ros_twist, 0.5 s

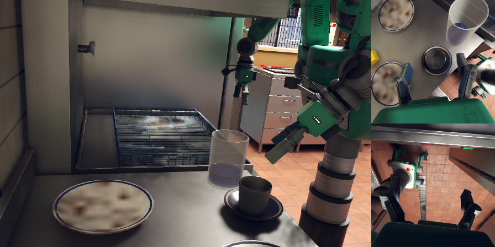R 294 -288 106, 0 0 -100, 0 -100 0, 116. L 395 362 156, 55 -27 -79, -45 -90 0, 92. Base. Camera 656 966 390, -11 -95 -30, -99 9 9

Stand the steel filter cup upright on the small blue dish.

finished: true
